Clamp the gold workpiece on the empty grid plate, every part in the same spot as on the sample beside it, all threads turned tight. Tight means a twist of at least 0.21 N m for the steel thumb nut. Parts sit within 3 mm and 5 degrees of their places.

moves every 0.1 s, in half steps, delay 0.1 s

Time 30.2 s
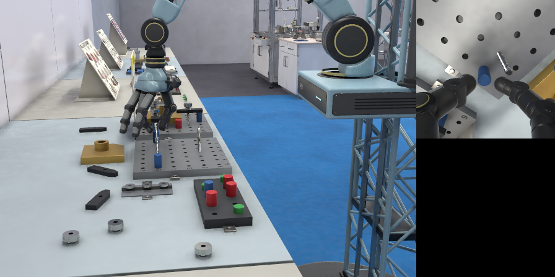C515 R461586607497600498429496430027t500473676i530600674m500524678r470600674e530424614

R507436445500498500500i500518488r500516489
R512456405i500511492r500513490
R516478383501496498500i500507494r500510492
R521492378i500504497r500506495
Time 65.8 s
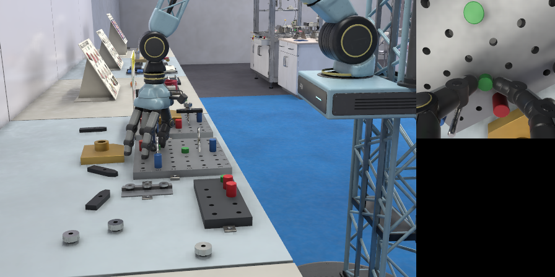C515 R464596588500600501449500414019t500478676i530595676m500520678r470595676e524428597

R500494500t500498500
R500480500t500496500m500503500
R502462501
R502440501i500514493m500503500r500514493e540470500
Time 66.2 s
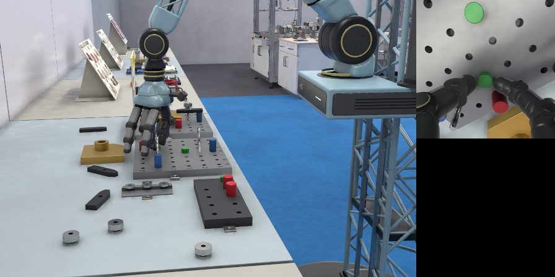C515 R463593588500600501449500414023t500475676i530595676m500522678r470595676e525427597

R504424497i500520489r500520489
R517420475i500519488r500520488
R534428450501502498500i500514489m500501500r500515489
R554456424501504498500i500511492r500510492
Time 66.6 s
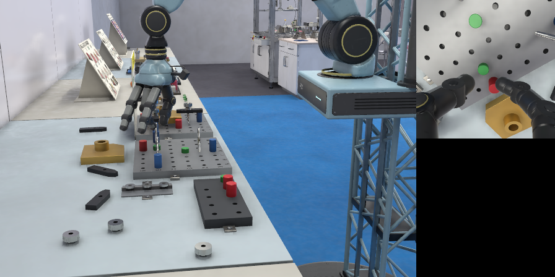C515 R466578584499600500449500414027t500473676i530615665m500524678r470615665e537419597

R565484405501506498500i500508494r500507494
R571500399499506497500
R572502397498506499500i500501499r500502498
R573500398500506500500
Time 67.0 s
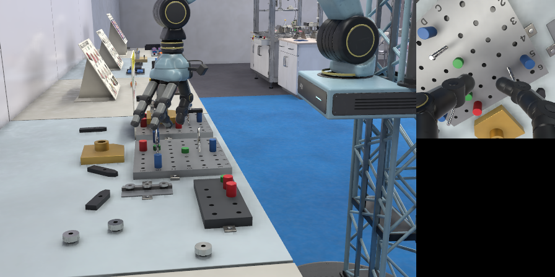C515 R480574564500600501445501416028t500473676i530625657m500524678r470624658e547414590

R573500398500506500500i500501499r500501499
R571502399498504499500i500504496
R572506402498504499500i500504496
R572512402498506499500
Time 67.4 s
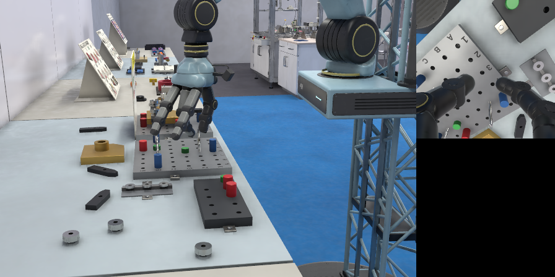C515 R496574542499600501442500419028t500473676i530623659m500524678r470624657e555413580

R569522403498506499500
R556542419i500504496
R540558442498502499500
R520558470
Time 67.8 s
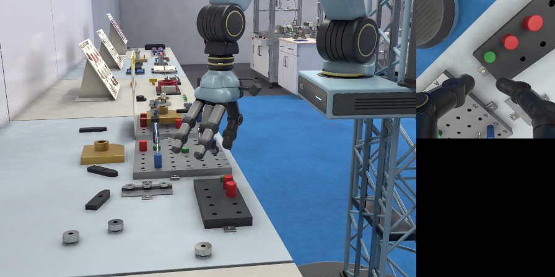C515 R509581523500600501439500421028t500473676i530622660m500524678r470624657e557415569

R506544492
R502528501
R499516502
R500508500
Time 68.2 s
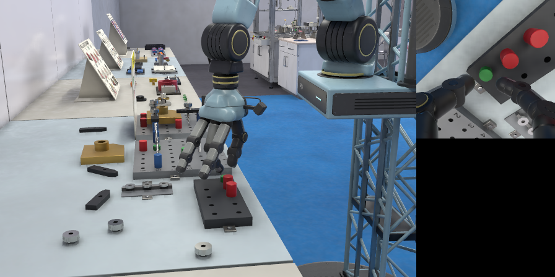C515 R511590520500600500439500421028t500473676i530622660m500524678r470624657e552420562

R500502500500500500500
hold
hold
R500502500
R500508500
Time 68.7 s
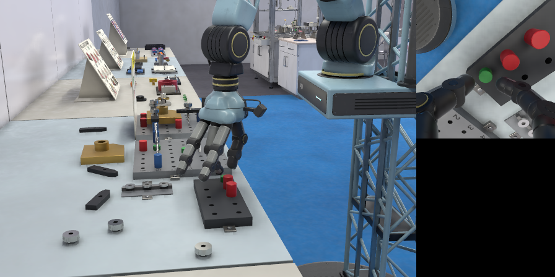C515 R511590520500600500439500421028t500473676i530622660m500524678r470624657e552420561

R500522500
R498534499
R500530500
R500516500
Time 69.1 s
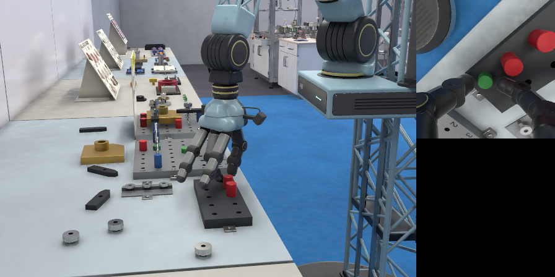C515 R511596520500600500439500421028t500473676i530622660m500524678r470624657e549423559

hold
hold
Rt500503500i500503497m500497500
Rt500504500m500496500
Rm500496500
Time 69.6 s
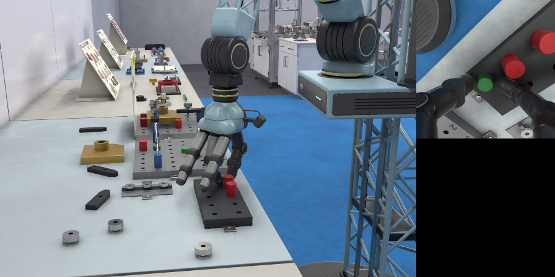C515 R511596520500600501439501421027t500474676i530621660m500524678r470624657e548424558

R500504500t500504500m500496500
Rt500504500m500496500
Rt500504500m500496500
Rt500504500m500501500
Rt500502499m500496498r500499501
Rt500504498i500501499m500492497r500495505
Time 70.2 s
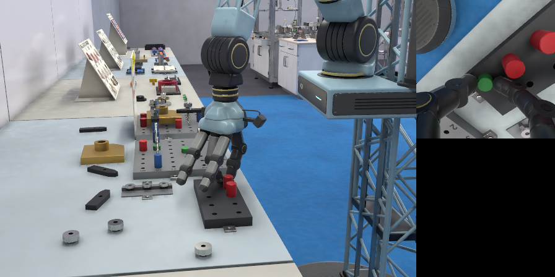C515 R511596520500600501439501421019t500477676i530621661m500520678r470624657e548424558

Rt500507498i500496503m500487496r500493506
Rt500507498i500493505m500489496r500493506
Ri500493505r500492506
Ri500496503r500492506
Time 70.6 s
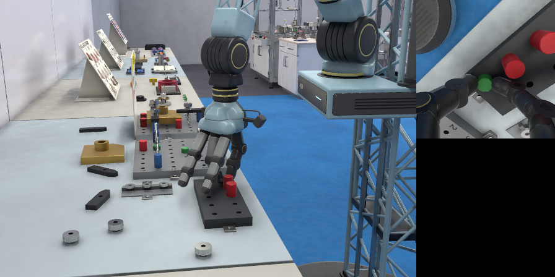C515 R511596520500600501439501421017t500477675i530611668m500518677r470618663e548424558

Rm500490497r500492506
Ri500501499r500492505
R500496500r500493505
R500480500
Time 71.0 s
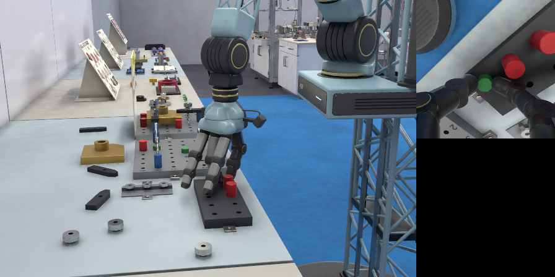C515 R511596520500600501439501421017t500478675i530607671m500518678r470607670e548424558

R498460504t500506498m500492497r500496502e525476521
R494442508498502499500t500503499m500495498r500503498e533468532
R480432521500504500500i500507495m500497499r500506496e531466545
R461424543500506500500i500509494m500496499r500504497e529464559
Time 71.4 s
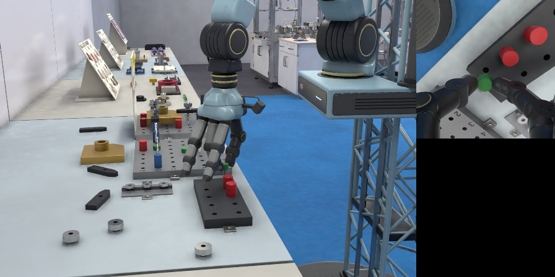C515 R510587521500600500438500422018t500477675i530603673m500518678r470606671e553420562

R442430563500510500500m500494498r500503498
R428446576501512498500t500504498i500506496m500492497r500499500
R420466583501514498500t500505498i500502498m500491497r500496502
R416478588500514500500t500506498i500500499m500490497
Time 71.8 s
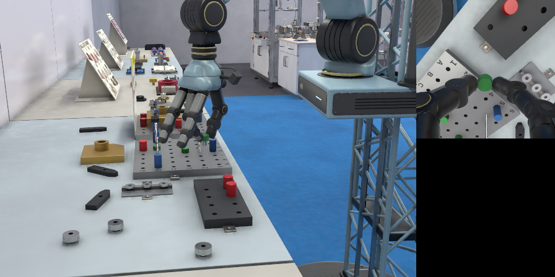C515 R496573535500600500432500426018t500478675i530609670m500518678r470608670e556413575

R415486589502514501500t500504499m500494498r500494503
R417494590502514501500t500502500i500505496m500496499r500496502
R416506588500514500500t500503499i500508494r500499501
R418518588500514500500t500503499i500510494r500502499
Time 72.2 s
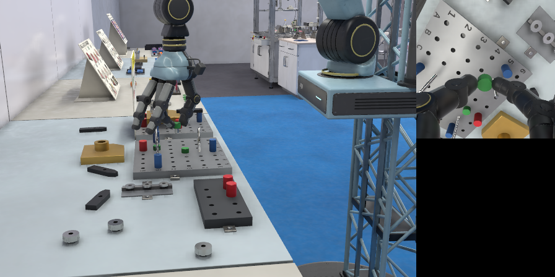C515 R478571555500600500425500434018t500477676i530604673m500518678r470602673e550414582

R433542571502512501500r500503498
R459572542i500507495r500503498
R482580518502502501500t500504499i500501499m500495498r500502499
R496566504i500497502m500494498r500498501
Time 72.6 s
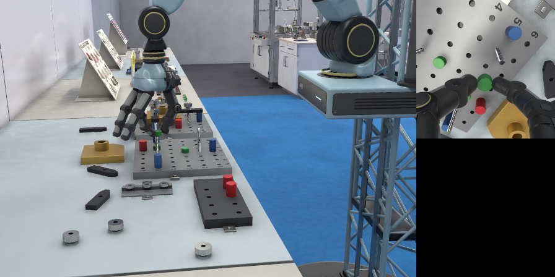C515 R466583568501600500420501439018t500477676i530613667m500518678r470605671e537421585

R502544501t500505498i500495503m500492497r500495503
R503526499t500506498i500494504m500491497r500494503
R501512498499500502500t500507498i500493504m500490497r500494503
Rt500504499i500494504m500494498r500495502
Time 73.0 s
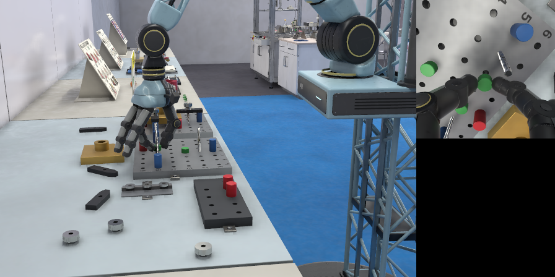C515 R466591568501600500420501440017t500478675i530607670m500518678r470601673e530426584

Rt500502500i500498501m500497499r500499500
Rt500502499r500504498
Rt500503499i500503498r500507497
R500502500t500504499i500502498m500495499r500507497
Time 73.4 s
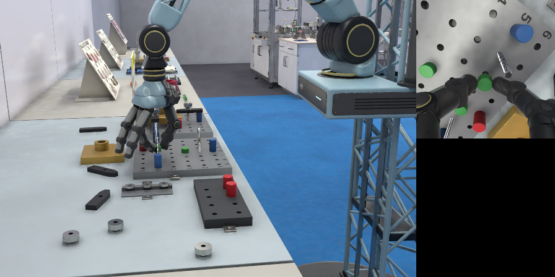C515 R466591568500600500420500440018t500477676i530604672m500519678r470600673e529426584

R500506500
R501508498
R500510500i500502499m500495498r500501499
R500514500
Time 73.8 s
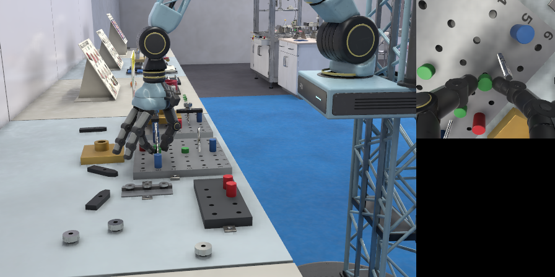C515 R466593568500600500420500440018t500478676i530605671m500519678r470606671e529427583

R500518500
R500516500
hold
hold
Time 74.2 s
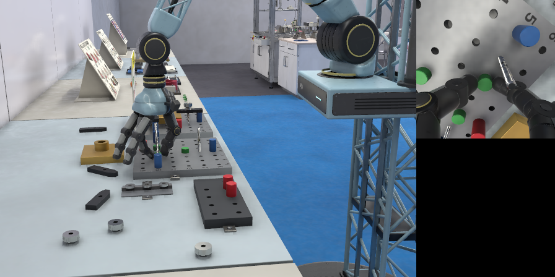C515 R466596568500600500420500440018t500477676i530607670m500519678r470607670e526429583

hold
R500502500t500502499m500497499
Rt500499500m500499500
Rm500501500
Rt500499500
R500498500t500499500m500501500
R500494500t500498500m500502500
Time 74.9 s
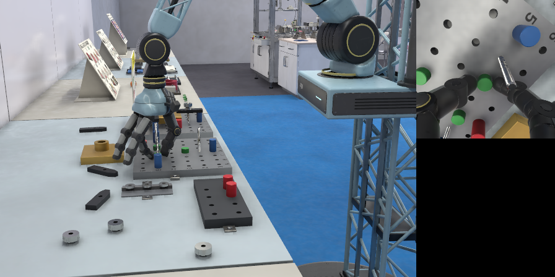C515 R466596568500600500420500440020t500476676i530607670m500520678r470607670e526429583

R500482500t500494500i500501499m500505500r500501499
R502466501t500492500i500509494m500509500r500509494
R502444501t500494500i500513491r500513491
R501428498i500512491r500513491
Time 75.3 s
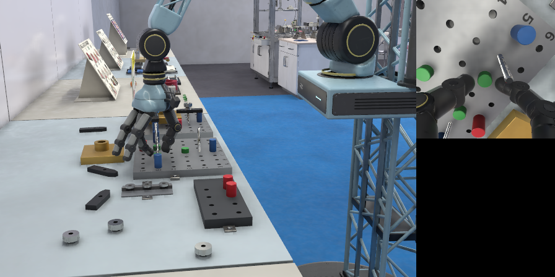C515 R466592568500600500420500440030t500472676i530609668m500525678r470609669e529427583

R505418480i500509493r500509493
R514420458500500500500r500505495
R529446425i500503497r500502498
R542478403500500500500i500501499r500505496
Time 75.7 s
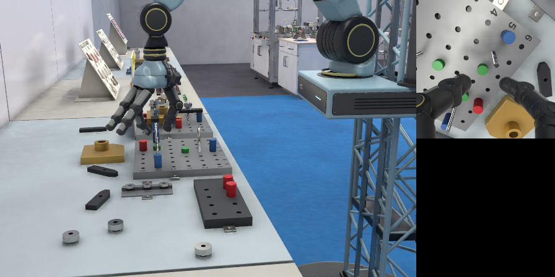C515 R467576563499600500420499440037t500469676i530623658m500529678r470621660e541419585

R551498394499500502500r500503497
R558500397i500501499r500503497e532496454
R565498405e535496457
R569500407497500501500e537494462
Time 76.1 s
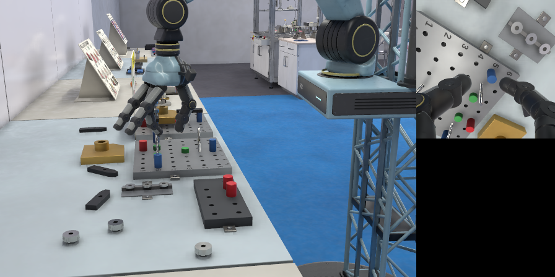C515 R478573542498600499420498440037t500468676i530624657m500529678r470623658e548417576

R575502412
R583502419497500501500
R590506424
R590516431497500501500
